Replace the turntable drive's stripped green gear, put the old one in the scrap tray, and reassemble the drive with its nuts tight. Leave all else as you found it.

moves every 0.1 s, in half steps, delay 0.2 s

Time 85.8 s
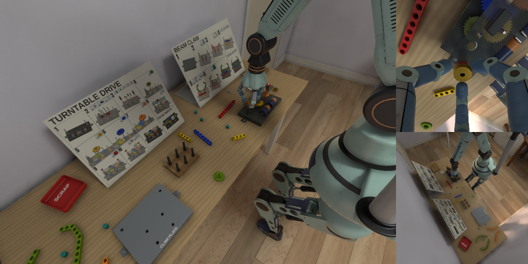C549 R549632406500600500584500446032t500476647i521512646m479512646e583497371

R500500500500494500500t500505498i493496497m507496497
R500500500500494500500t500505500i496498500m504498500
Rt500504501i500499501
R500500500500488500500t500499500i499499500m501500500
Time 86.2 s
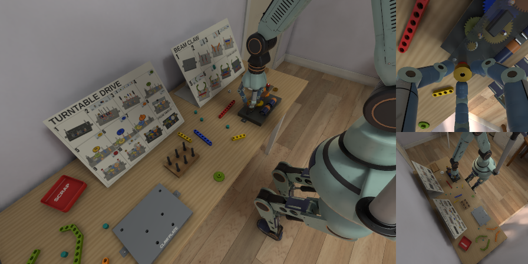C549 R549632406500600500586500449023t500480646i518510646m483509645e583497371

R500500500500450500500t500504497i492495496m507496496
R500502500500412500500t500509494i486492492m512493492
R500500500500394500500t500508496i489493494m511495494
R500500500500392500500t500508496i489492493m512496494
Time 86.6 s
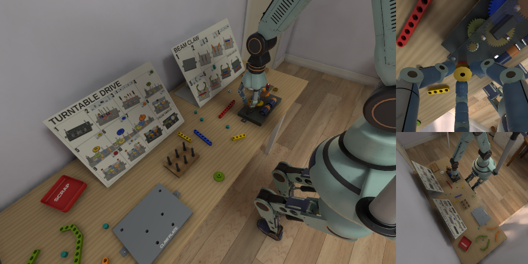C549 R549632406500600500596500473021t500482646i517510646m484508646e582497371

R500498500500392500500t500509496i487491493m514495493
R500498500500390500500
R500498500500392500500
R498498500500390500500
